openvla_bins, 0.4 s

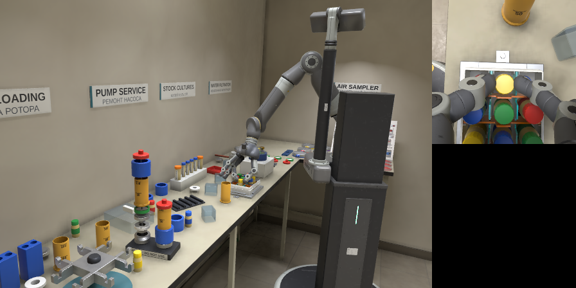R 123 165 1626, -28 94 -22, -88 -16 44, 19, tips 0 -21 175, 30 95 177, 0 21 178, -30 97 176. Base. Camera 595, 3 -98 -22

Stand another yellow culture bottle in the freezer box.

128 129 128 128 128 128 45 128 123 129 128 128 128 128 134 129 128 128 128 128 128 128
